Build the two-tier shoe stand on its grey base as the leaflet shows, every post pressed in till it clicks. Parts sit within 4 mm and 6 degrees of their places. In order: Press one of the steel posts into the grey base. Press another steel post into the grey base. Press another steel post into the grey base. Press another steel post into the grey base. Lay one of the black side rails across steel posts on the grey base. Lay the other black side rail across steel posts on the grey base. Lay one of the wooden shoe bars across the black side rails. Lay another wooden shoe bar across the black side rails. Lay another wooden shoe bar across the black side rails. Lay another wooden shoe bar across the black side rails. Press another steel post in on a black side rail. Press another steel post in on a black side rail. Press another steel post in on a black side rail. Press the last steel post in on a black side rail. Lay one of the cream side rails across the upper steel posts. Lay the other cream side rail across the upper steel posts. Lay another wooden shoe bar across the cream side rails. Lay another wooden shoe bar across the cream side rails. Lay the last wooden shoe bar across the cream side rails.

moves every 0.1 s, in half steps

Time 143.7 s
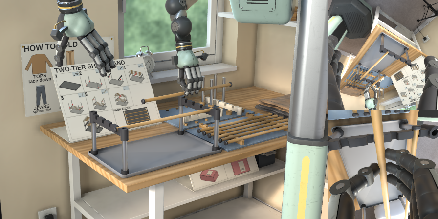C518 R521625686513597482556477420005t500487644i523510646m500510646r477510646e548525756 L447575565511597524410500543126t500576645i523426647m500426647r477426647e495487501

R434508420502500504500
R434510420503500502500
R435512421503500502500
R438512425502500504500
R444514434502502504500
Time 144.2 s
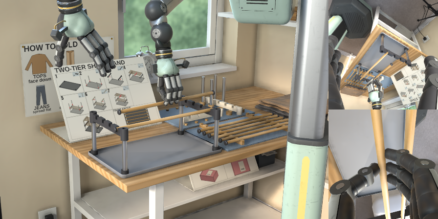C518 R502628665512598484556481419005t500487644i523510646m500510646r477510646e524530737 L447575564511597524410500543126t500576645i523426647m500426647r477426647e495487501

R461516453502500504500
R477516472
R490510489
R499502497
R503498502
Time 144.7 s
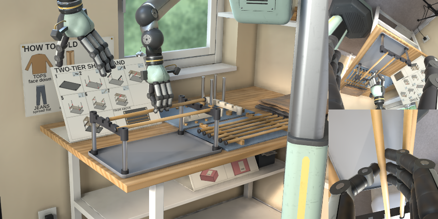C518 R495631658510598486556482419005t500487644i523510646m500510646r477510646e518532729 L447575565511597524410500543126t500576645i523426647m500426647r477426647e495487501

hold
hold
hold
hold
R502498504
hold
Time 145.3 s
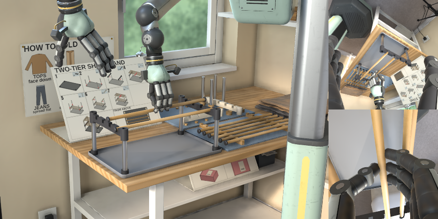C518 R496631658510598486556482419005t500487644i523510646m500510646r477510646e518532729 L447575564511597524409500543126t500576645i523426647m500426647r477426647e495487501

hold
hold
R504510500502502501500
R504522500
R504526500500502500500
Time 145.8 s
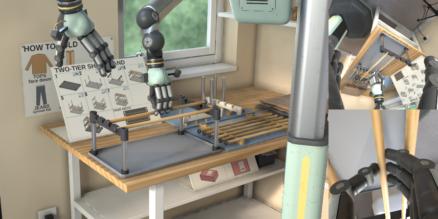C518 R496634658510599486556483419005t500487644i523510646m500510646r477510646e518534728 L447575564511597524410500543126t500576645i523426647m500426647r477426647e495487501

R503522502
R503514502
hold
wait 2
Rt500514493i500491496m500491496r500491496
R502496501t500501500i500499500m500499500r500499500
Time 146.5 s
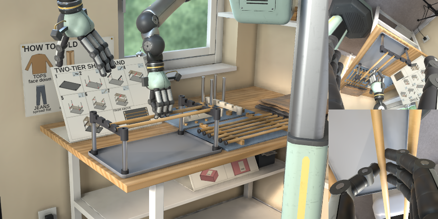C518 R496637658510599486555483418006t500487644i523510646m500510646r477510646e519536728 L447575564511597524410500543126t500576645i523426647m500426647r477426647e495487501

Rt500499500i500501500m500501500r500501500
hold
Rt500500499i500501500m500501500r500501500
R502496501i500501500m500501500r500501500
R501482503t500496500i500505500m500505500r500505500
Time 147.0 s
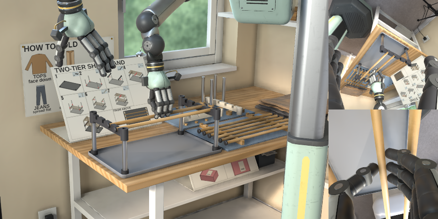C518 R496637658510599486555483418010t500484644i523512647m500512647r477513647e519536728 L447575565511597524410500543126t500576645i523426647m500426647r477426647e495487501

R500464507t500490500i500511499m500510499r500511499
R508444514t500489501i500510500m500510500r500510500e500464519
R519434523498500499500t500493501m500507500r500507500e508454533
R538444542495500497500t500498500e530464551
R557460560496500495500
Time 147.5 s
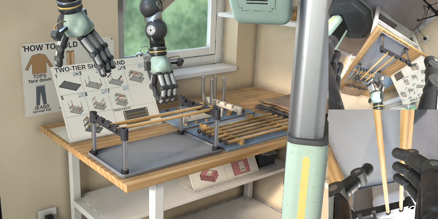C518 R500623663510598484555481419029t500475645i523522647m500522647r477523646e522527736 L447575564511597524410500543126t500576645i523426647m500426647r477426647e495487501

R569482572495500497500t500501500
R573500577495500497500
R572512578
R571516576498498496500
R571518576496498495500
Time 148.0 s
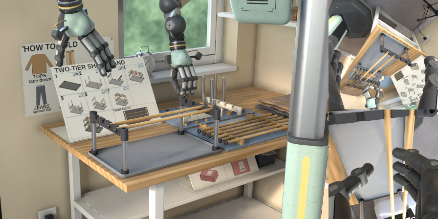C518 R518623683513597481555477419029t500476645i523522647m500522647r477523646e544525754 L447575565511597524410500543126t500576645i523426647m500426647r477426647e495487501

R573518577
R571518576497500498500
R573518577497500498500
R573518577497500498500e594474526
R573516577497500498500
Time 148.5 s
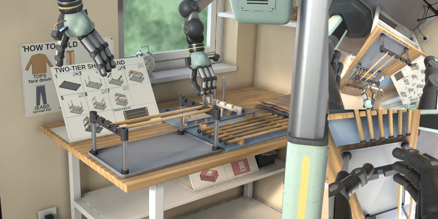C518 R538628703516596478554473421029t500476645i523522647m500522647r477523646e571521763 L447575565511597524410500543126t500576645i523426647m500426647r477426647e495487501

R570516575497500498500
R571518576498500496500
R571520576497500498500
R571522576497500498500
R571528573497500498500
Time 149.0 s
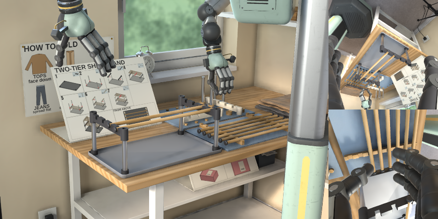C518 R557633724518595474554469422029t500476645i523522647m500522647r477523646e594515765 L447575565511597524410500543126t500576645i523426647m500426647r477426647e495487501

R566540565497500498500
R559556557498500496500
R552572545498500496500
R538582530497500498500
R526580515497500498500
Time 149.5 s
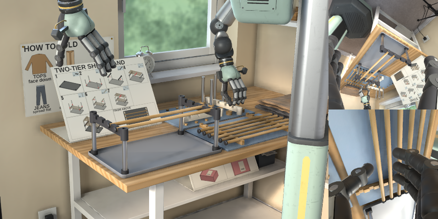C518 R572650737520593471553464423029t500476645i523522647m500522647r477523646e595518764 L447575565511597524410500543126t500576645i523426647m500426647r477426647e495487501

R514562504
R510542499
R504520498e479512499
R501506498500498500500
hold
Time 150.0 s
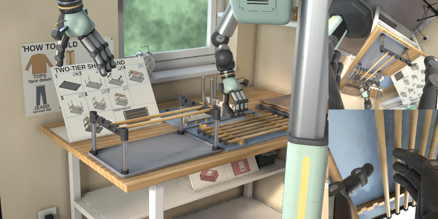C518 R574660738521593470553463424029t500476645i523522647m500522647r477523646e588524764 L447575565511597524410500543126t500576645i523426647m500426647r477426647e495487501

R503498499
hold
hold
R501498498
R502498497
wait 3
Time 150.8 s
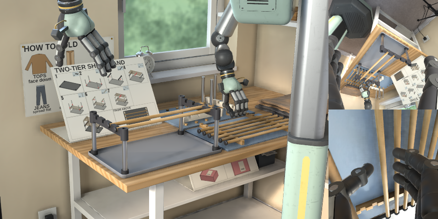C518 R574660738521593470553463424029t500476645i523522647m500522647r477523646e588524764 L447575565511597524410500543126t500576645i523426647m500426647r477426647e495487501

R504516493t500503500i500496500m500496500r500497500
R507532488t500504500i500494500m500495500r500495500
R508534486t500504500m500495500
R508526491t500504500i500494500m500495500r500495500
R506516494t500504500i500494500m500495500r500495500
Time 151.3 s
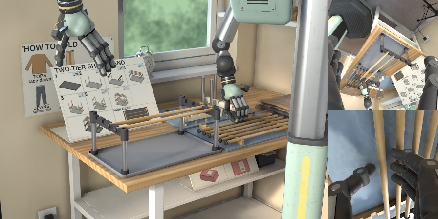C518 R575667736522593470553463424020t500480645i523517647m500517647r477518646e585529763 L447575565511597524410500543126t500576645i523426647m500426647r477426647e495487501

Rt500504500i500494500m500495500r500495500
Rt500504500i500494500m500495500r500495500
Rt500504500i500494499m500495500r500495500
Rt500504500i500494499m500495500r500495500
Rt500499500i500499499m500495500r500495500
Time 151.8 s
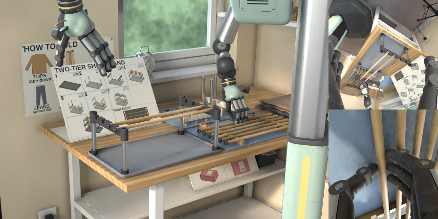C518 R575668735522593470553463424010t500484645i523510647m500511647r477511647e584529763 L447575565511597524410500543126t500576645i523426647m500426647r477426647e495487501

Rm500499500r500495500
Rt500512495i500493497m500494497r500495497
R500496500t500524489i500487495m500489495r500490495
R500478500t500532482i500482492m500483492r500485492
R501454498
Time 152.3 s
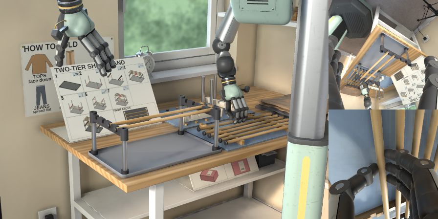C518 R575666735521593470553463424006t500486644i523509646m500509647r477509646e586528763 L447575565511597524410500543126t500576645i523426647m500426647r477426647e495487501

R503424499502502501500t500529483
R503400499503502502500
R503390499503500502500m500483492r500484493
R502388497
R499390495502500501500
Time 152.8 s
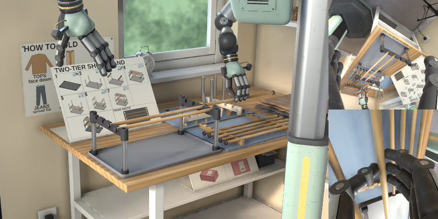C518 R575640735520594472553466423005t500486644i523509646m500509646r477509646e604512763 L447575565511597524410500543126t500576645i523426647m500426647r477426647e495487501

R490394489503500502500
R468412471503500502500
R445436453503500502500
R425464438503500502500
R416486431503500502500
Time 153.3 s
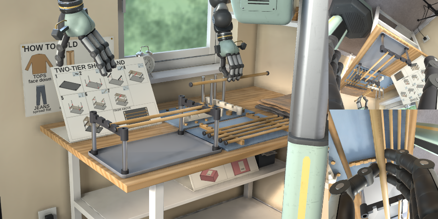C518 R564620726517596476554471421005t500486644i523509646m500509646r477509646e608509762 L447575565511597524410500543126t500576645i523426647m500426647r477426647e494487501

R415500428503500502500
R415506428503500502500e385532513
R418508430502500504500e380528502
R416508431502500504500
R417510429502500504500
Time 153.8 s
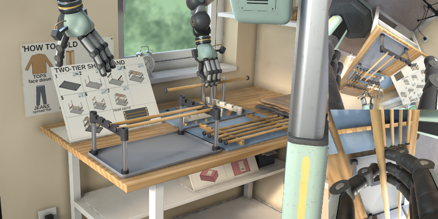C518 R540622708515597479555474420005t500486644i523509646m500509647r477509646e578517765 L447575565511597523410500543126t500576645i523426647m500426647r477426647e495487501

R417510429502500504500
R418508430503500502500
R415508428503500502500
R414508430504500505500
R416510431
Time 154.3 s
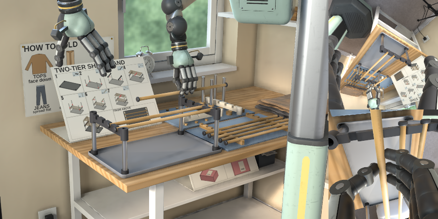C518 R516625689513598482555478420005t500486644i523509646m500509647r477510646e547526755 L447575565511597524410500543126t500576645i523426647m500426647r477426647e495487501

R417510432502500504500e403514437
R418510430502500504500
R421512434504500505500
R428516441
R447518456502500504500
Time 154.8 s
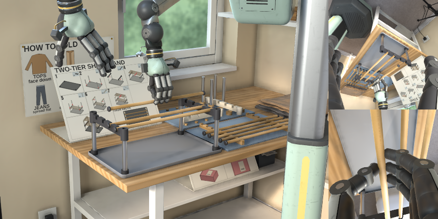C518 R494629671511598485556481419005t500486644i523509646m500509647r477510646e524530737 L447575564511597524410500543126t500576645i523426647m500426647r477426647e495487501

R471516475
R487510490
hold
hold
Rt500528484r500484492
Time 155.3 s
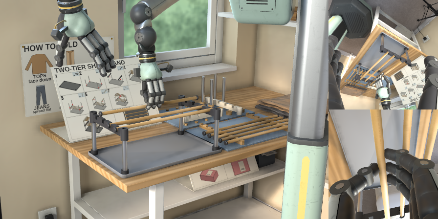C518 R489631667510598486556483419005t500486644i523509646m500509647r477510646e521531733 L447575565511597524410500543126t500576645i523426647m500426647r477426647e495487501

hold
hold
hold
R503498502
hold
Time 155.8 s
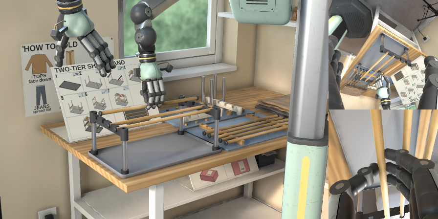C518 R489631667510598486556483419005t500486644i523509646m500509646r477509646e521532733 L447575564511597524410500543126t500576645i523426647m500426647r477426647e495487501

hold
hold
R505510503503500499500
R506522501
R506528501500502500500
R503524502
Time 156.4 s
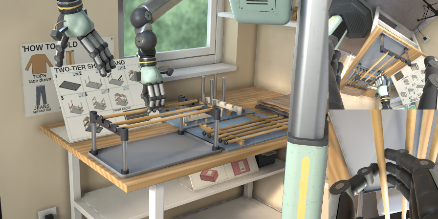C518 R490635667510599486555483419005t500486644i523509646m500509646r477509646e521534732 L447575564511597524410500543126t500576645i523426647m500426647r477426647e495487501

R503512502
hold
hold
R502498501t500521490i500487495m500487494r500487495
R502496501t500508497i500495498m500495498r500496498
Rt500499500i500501500m500501500r500501500
